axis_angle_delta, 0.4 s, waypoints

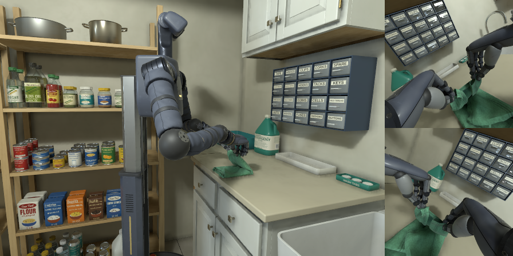R 415 -3 1023, 20 46 -87, 69 57 45, 0, tips 14 38 126, 21 49 125, 4 49 127, -12 47 122, -28 49 109. L 376 85 1022, 47 -17 -87, -88 -12 -46, 0, tips 13 -40 125, 21 -47 125, 3 -51 127, -12 -47 122, -28 -49 110. Base. Camera 288 -1078 1286, -9 99 -13, 100 10 1

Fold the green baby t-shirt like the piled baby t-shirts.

right position: -0.8 -0.4 -0.4; rotation: 0.42 -0.91 0.01 1.1; thumb: 0.1 1.1 -0.3; index: -0.1 -0.7 -0.2; middle: 0.1 -0.5 -0.2; ring: 0.0 0.0 0.0
left position: -0.7 -0.3 -0.4; rotation: 0.39 -0.83 0.39 1.2; thumb: 0.2 -0.8 -0.2; index: -0.1 0.5 -0.2; middle: 0.0 0.4 -0.2; ring: 0.0 0.0 0.0
base: 0.0 0.0 0.0
